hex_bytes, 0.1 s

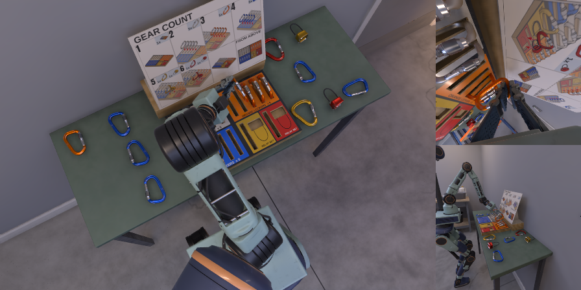R 35 1017 561, 40 44 80, -51 -63 59, 8. Base. Camera 1143, 0 95 32, 100 0 0

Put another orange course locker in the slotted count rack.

7E980E83680D831811FFF800800800
